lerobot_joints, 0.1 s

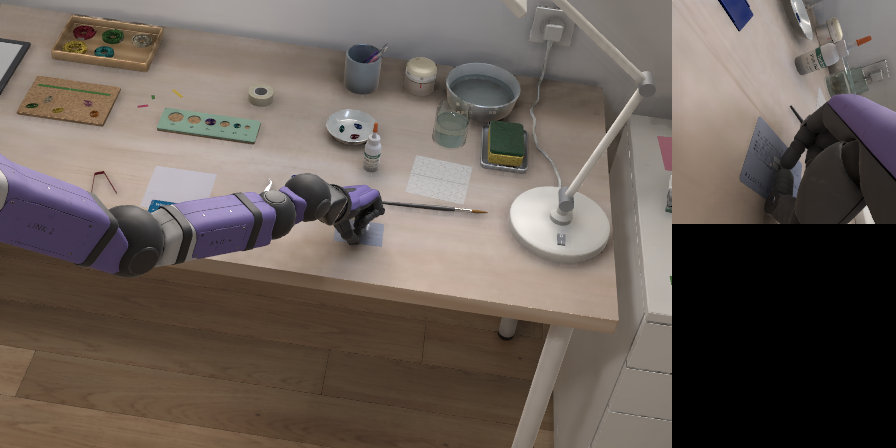R joints 45 37 44 -10 -33 -35, 537 -480 -1, 4 -42 -91, 98 -14 10, 0, tips 17 38 103, 20 54 102, 7 34 80, -8 30 73, -17 31 65. Torso joints 317. Camera -806 -531 1303, 72 5 -69, 14 -99 7
{"j1.pos": 44.7, "j2.pos": 37.1, "j3.pos": 44.0, "j4.pos": -9.5, "j5.pos": -32.6, "j6.pos": -35.0, "grip.pos": 0, "thumb_x.pos": 17.4, "thumb_y.pos": 38.0, "thumb_z.pos": 102.7, "index_x.pos": 19.8, "index_y.pos": 53.6, "index_z.pos": 102.2, "middle_x.pos": 6.5, "middle_y.pos": 34.2, "middle_z.pos": 80.2, "ring_x.pos": -7.9, "ring_y.pos": 29.7, "ring_z.pos": 73.2, "little_x.pos": -17.1, "little_y.pos": 30.8, "little_z.pos": 64.7, "t1.pos": 317.2}

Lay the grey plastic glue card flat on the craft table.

{"j1.pos": 44.7, "j2.pos": 36.9, "j3.pos": 45.1, "j4.pos": -9.6, "j5.pos": -33.5, "j6.pos": -34.9, "grip.pos": 1, "thumb_x.pos": 17.4, "thumb_y.pos": 30.0, "thumb_z.pos": 102.8, "index_x.pos": 17.8, "index_y.pos": 63.6, "index_z.pos": 104.2, "middle_x.pos": 6.5, "middle_y.pos": 34.2, "middle_z.pos": 82.2, "ring_x.pos": -8.0, "ring_y.pos": 30.7, "ring_z.pos": 74.2, "little_x.pos": -17.1, "little_y.pos": 30.8, "little_z.pos": 66.7, "t1.pos": 317.2}
